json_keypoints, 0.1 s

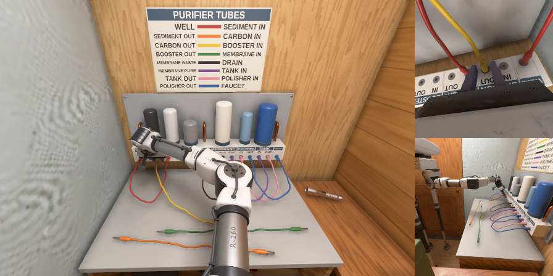R 934 231 148, 58 1 -81, -2 100 0, 30. Base. Head 0 28. Camera 261 0 619, 88 0 -47, 0 -100 0
{"arm": {"points": [863.8, 229.9, 245.9, 934.1, 206.4, 148.2, 933.2, 256.5, 148.4]}, "base": [0.0, 0.0, 0.000], "head": [-0.001, 0.489]}

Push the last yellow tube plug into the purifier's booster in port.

{"arm": {"points": [855.0, 229.7, 254.9, 925.3, 206.3, 157.3, 924.4, 256.4, 157.4]}, "base": [0.2, 0.1, 0.000], "head": [0.001, 0.490]}
